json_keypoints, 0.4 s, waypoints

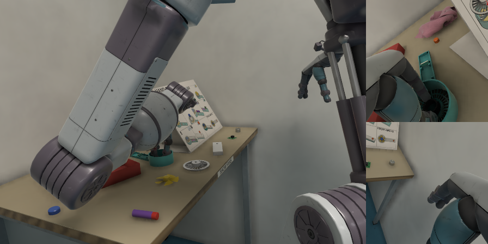R 496 -339 188, 0 0 -100, 100 0 0, 119, tips 21 -14 152, 30 130 154, 6 130 155. L 539 278 28, 1 0 -100, -71 -71 0, 10, tips 22 -37 154, 23 -79 155, 9 -55 90. Base. Camera -432 378 358, 96 -20 -21, -22 -97 -8
{"right": {"points": [496.2, -339.1, 307.8, 426.7, -339.1, 187.8, 565.7, -339.1, 187.8], "thumb": [21.3, -13.6, 151.9], "index": [29.9, 129.6, 153.6], "middle": [5.8, 130.3, 154.5]}, "left": {"points": [538.2, 277.8, 148.1, 528.6, 267.0, 28.1, 549.7, 288.1, 28.2], "thumb": [21.5, -36.7, 153.5], "index": [23.3, -79.3, 155.2], "middle": [8.6, -54.5, 90.2]}, "base": [0.0, 0.0, 0.000]}

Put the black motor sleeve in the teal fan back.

{"right": {"points": [496.2, -338.9, 307.8, 426.7, -338.9, 187.8, 565.7, -338.8, 187.8], "thumb": [21.2, -13.5, 151.9], "index": [30.0, 129.5, 153.6], "middle": [5.7, 130.2, 154.5]}, "left": {"points": [538.1, 277.7, 148.2, 526.8, 265.0, 28.2, 551.5, 289.8, 28.3], "thumb": [21.3, -32.2, 153.6], "index": [22.8, -84.2, 155.3], "middle": [8.6, -54.6, 90.4]}, "base": [0.9, 0.4, 0.000]}
